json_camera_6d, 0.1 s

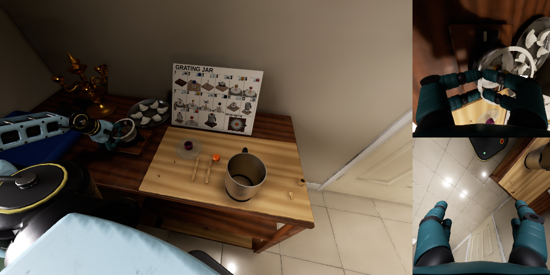R 421 73 119, 0 66 75, -48 -66 58, 112, tips 19 -66 131, 19 66 131, -19 66 131, -19 -66 131. L -382 4 706, 11 28 95, 22 -94 25, 1, tips 19 9 108, 19 -8 107, -19 -9 107, -19 10 109. Base. Head 33 49. Camera 618, 0 -66 -75
{"right": {"position": [0.421, 0.073, 0.119], "rotation": [-0.879, 0.361, -0.311, -0.476, -0.662, 0.579], "gripper": 0.112, "thumb": [0.019, -0.066, 0.131], "index": [0.019, 0.066, 0.131], "middle": [-0.019, 0.066, 0.131], "ring": [-0.019, -0.066, 0.131]}, "left": {"position": [-0.382, 0.004, 0.706], "rotation": [-0.969, -0.185, 0.165, 0.223, -0.942, 0.249], "gripper": 0.001, "thumb": [0.019, 0.009, 0.108], "index": [0.019, -0.008, 0.107], "middle": [-0.019, -0.009, 0.107], "ring": [-0.019, 0.010, 0.109]}, "base": [0.000, 0.000, 0.000], "head": [0.573, 0.851]}

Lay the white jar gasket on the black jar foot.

{"right": {"position": [0.421, 0.073, 0.119], "rotation": [-0.879, 0.360, -0.312, -0.476, -0.662, 0.579], "gripper": 0.112, "thumb": [0.019, -0.066, 0.131], "index": [0.019, 0.066, 0.131], "middle": [-0.019, 0.066, 0.131], "ring": [-0.019, -0.066, 0.131]}, "left": {"position": [-0.382, 0.017, 0.719], "rotation": [-0.969, -0.186, 0.164, 0.223, -0.943, 0.249], "gripper": 0.000, "thumb": [0.019, 0.007, 0.108], "index": [0.019, -0.007, 0.106], "middle": [-0.019, -0.006, 0.105], "ring": [-0.019, 0.007, 0.106]}, "base": [0.000, 0.000, 0.000], "head": [0.572, 0.851]}
